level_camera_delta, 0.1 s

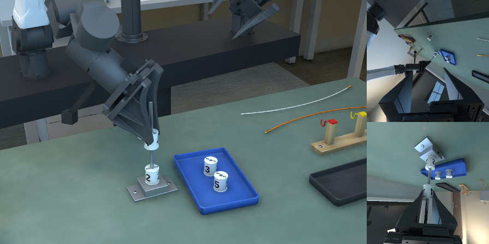R -51 436 718, 74 61 -28, 34 0 94, 24. L 95 358 1075, -55 43 -72, 73 67 -16, 75. Camera 555, 1 50 87, 100 -1 0

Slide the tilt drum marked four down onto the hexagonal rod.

R500527500497500491490 L500500500
